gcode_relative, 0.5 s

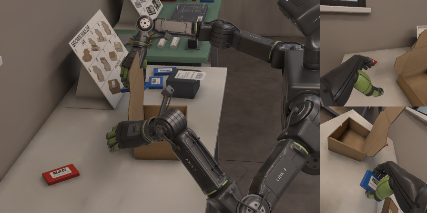R 615 -222 898, -1 0 -100, 24 97 -1, 53, tips 16 13 125, 21 81 126, 4 81 125, -12 79 121, -28 77 109. L 528 280 961, 15 -62 -77, -99 -7 -14, 77, tips 15 -1 124, 21 -93 125, 4 -93 125, -13 -94 122, -27 -95 107. Base. Camera 202 1536 1724, 17 -87 -45, -98 -17 -4

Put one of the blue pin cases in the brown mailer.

T1 G91 G1 X-56.6 Y-6.4 Z13.5 A0.0 B-0.4 C-18.7 S38.4
T1 M100 (thumb) -1.3 -0.4 0.1
T1 M100 (ring) 0.8 -1.0 0.3
T2 G91 G1 X-0.4 Y-0.5 Z0.4 A0.0 B0.0 C0.0 S76.8
